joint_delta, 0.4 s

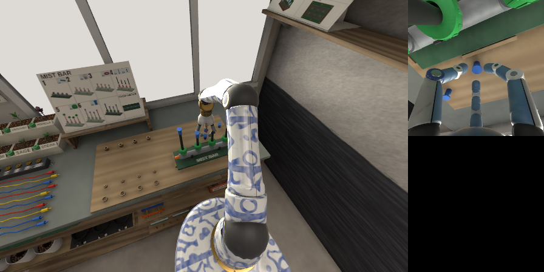R joints 22 50 18 80 -17 52 -39, 603 -96 824, 1 1 -100, 77 64 1, 35, tips 0 -26 147, 22 12 146, -22 13 146. Torso joints 492. Base. Camera 13 125 1514, 62 -22 -75, -34 -94 0

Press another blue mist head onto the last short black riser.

R492534491495493470505499t500502499i499500500m501500500
